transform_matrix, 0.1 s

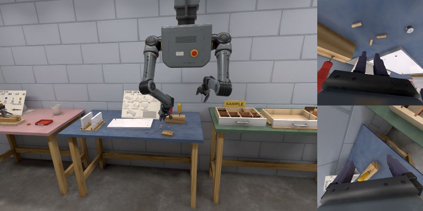R 313 -131 263, 50 22 -84, -55 -66 -50, 94. L 190 223 80, 45 31 -84, -58 81 -1, 24. Base. Camera -1364 -53 748, 93 18 -32, 18 -98 -4
right matrix: 0.666 -0.554 0.499 0.313 -0.715 -0.665 0.217 -0.131 0.212 -0.501 -0.839 0.263; gripper: 0.094
left matrix: -0.678 -0.583 0.449 0.190 -0.491 0.813 0.314 0.223 -0.548 -0.007 -0.837 0.080; gripper: 0.024
base: 0.000 0.000 0.000

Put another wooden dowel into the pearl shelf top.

left matrix: -0.678 -0.582 0.448 0.191 -0.490 0.813 0.314 0.224 -0.547 -0.007 -0.837 0.075
